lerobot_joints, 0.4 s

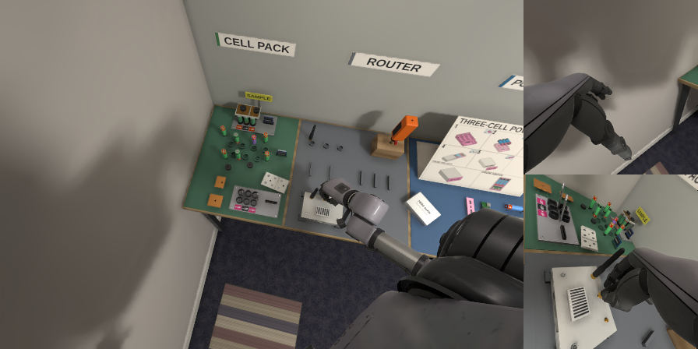R joints -39 18 101 -5 -24 26, 237 -382 76, 3 -4 -100, 99 -12 3, 7, tips 15 35 124, 21 57 125, 5 58 125, -12 43 55, -28 40 51. L joints -63 8 141 -15 -35 49, 195 293 269, 22 -20 -96, -89 -45 -11, 96, tips 15 12 123, 26 -105 124, 5 -106 125, -16 -106 122, -40 -102 103. Torso joints 675. Base. Camera 202 -37 960, 27 -24 -93, -66 -75 0
{"right_j1.pos": -39.4, "right_j2.pos": 17.7, "right_j3.pos": 101.0, "right_j4.pos": -4.9, "right_j5.pos": -24.4, "right_j6.pos": 26.3, "right_grip.pos": 7, "right_thumb_x.pos": 14.9, "right_thumb_y.pos": 35.5, "right_thumb_z.pos": 123.5, "right_index_x.pos": 21.3, "right_index_y.pos": 56.9, "right_index_z.pos": 125.0, "right_middle_x.pos": 5.0, "right_middle_y.pos": 57.6, "right_middle_z.pos": 125.1, "right_ring_x.pos": -11.8, "right_ring_y.pos": 43.4, "right_ring_z.pos": 55.2, "right_little_x.pos": -27.8, "right_little_y.pos": 40.2, "right_little_z.pos": 50.9, "left_j1.pos": -63.1, "left_j2.pos": 7.9, "left_j3.pos": 141.2, "left_j4.pos": -15.5, "left_j5.pos": -34.6, "left_j6.pos": 49.1, "left_grip.pos": 100, "left_thumb_x.pos": 15.0, "left_thumb_y.pos": 12.0, "left_thumb_z.pos": 123.1, "left_index_x.pos": 25.9, "left_index_y.pos": -105.4, "left_index_z.pos": 124.4, "left_middle_x.pos": 5.0, "left_middle_y.pos": -106.2, "left_middle_z.pos": 125.3, "left_ring_x.pos": -16.1, "left_ring_y.pos": -106.3, "left_ring_z.pos": 121.7, "left_little_x.pos": -39.7, "left_little_y.pos": -102.0, "left_little_z.pos": 103.2, "t1.pos": 674.9, "forward.pos": 0.0, "left.pos": 0.0, "turn_left.pos": 0.0}

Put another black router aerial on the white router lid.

{"right_j1.pos": -38.7, "right_j2.pos": 17.1, "right_j3.pos": 99.7, "right_j4.pos": -4.9, "right_j5.pos": -23.7, "right_j6.pos": 25.7, "right_grip.pos": 0, "right_thumb_x.pos": 17.0, "right_thumb_y.pos": 60.5, "right_thumb_z.pos": 113.5, "right_index_x.pos": 20.3, "right_index_y.pos": 43.3, "right_index_z.pos": 119.1, "right_middle_x.pos": 5.0, "right_middle_y.pos": 43.7, "right_middle_z.pos": 118.1, "right_ring_x.pos": -11.6, "right_ring_y.pos": 43.5, "right_ring_z.pos": 55.3, "right_little_x.pos": -27.6, "right_little_y.pos": 40.3, "right_little_z.pos": 50.9, "left_j1.pos": -63.2, "left_j2.pos": 8.0, "left_j3.pos": 141.2, "left_j4.pos": -15.6, "left_j5.pos": -34.6, "left_j6.pos": 49.3, "left_grip.pos": 100, "left_thumb_x.pos": 15.0, "left_thumb_y.pos": 11.9, "left_thumb_z.pos": 123.1, "left_index_x.pos": 25.9, "left_index_y.pos": -105.4, "left_index_z.pos": 124.4, "left_middle_x.pos": 5.0, "left_middle_y.pos": -106.2, "left_middle_z.pos": 125.3, "left_ring_x.pos": -16.1, "left_ring_y.pos": -106.3, "left_ring_z.pos": 121.7, "left_little_x.pos": -39.7, "left_little_y.pos": -102.0, "left_little_z.pos": 103.2, "t1.pos": 674.9, "forward.pos": -0.1, "left.pos": 0.0, "turn_left.pos": 0.0}
